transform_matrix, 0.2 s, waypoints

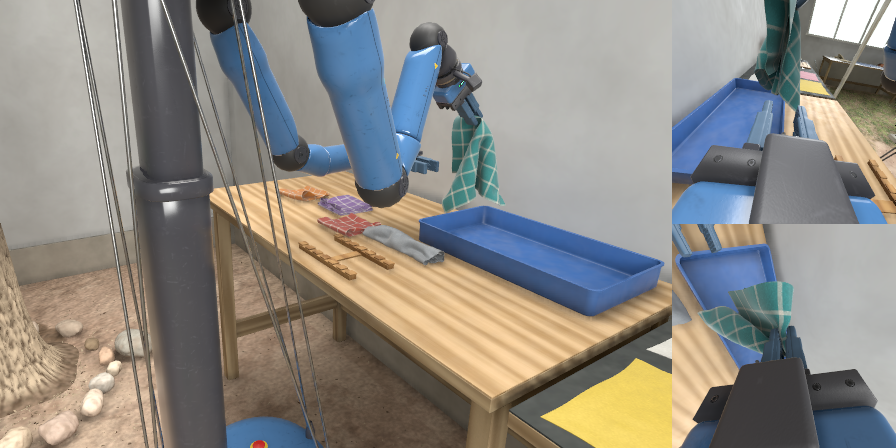R 567 -55 347, 70 0 -71, 71 0 70, 10. L 561 73 206, 2 -100 -1, -100 -2 -2, 31. Base. Camera -333 -854 478, 52 79 -32, 84 -54 1
right matrix: 0.003 0.713 0.701 0.567 1.000 -0.003 -0.002 -0.055 0.001 0.701 -0.713 0.347; gripper: 0.010
left matrix: -0.022 -1.000 0.019 0.561 -0.008 -0.019 -1.000 0.073 1.000 -0.022 -0.008 0.206; gripper: 0.031
base: 0.000 0.000 0.000

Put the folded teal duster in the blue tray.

right matrix: 0.003 0.713 0.701 0.567 1.000 -0.003 -0.001 -0.056 0.001 0.701 -0.713 0.348; gripper: 0.007
left matrix: -0.009 -1.000 0.011 0.565 0.051 -0.011 -0.999 0.057 0.999 -0.009 0.051 0.205; gripper: 0.028
